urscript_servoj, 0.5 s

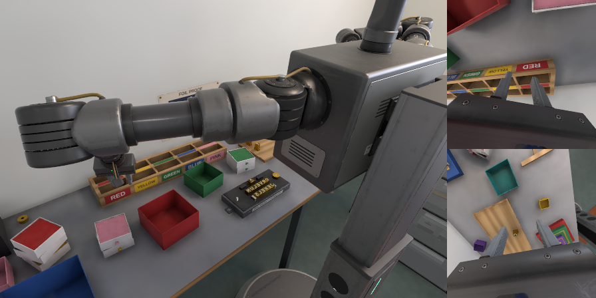R joints 111 69 -119 122 -78 2 -124, 396 -448 193, 0 0 -100, -100 8 0, 60. L joints 91 76 -115 106 -47 -7 -87, 471 487 105, 30 -15 -94, 40 92 -1, 40. Torso joints 794. Base. Camera -267 629 703, 67 -49 -55, -57 -82 4
servoj([1.9431, 1.2026, -2.0772, 2.1274, -1.3666, 0.0264, -2.1667]) # right
rq_move(115) # right
servoj([1.5903, 1.3190, -2.0092, 1.8414, -0.8196, -0.1159, -1.5214]) # left
rq_move(163) # left
set_torso([0.794])
set_base([0.000, 0.000, 0.0000])

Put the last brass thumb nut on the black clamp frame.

servoj([1.9413, 1.2020, -2.0779, 2.1262, -1.3654, 0.0251, -2.1675]) # right
servoj([1.5463, 1.3002, -1.9996, 1.4309, -0.7103, -0.1080, -1.1919]) # left
set_base([0.000, 0.000, -0.0001])
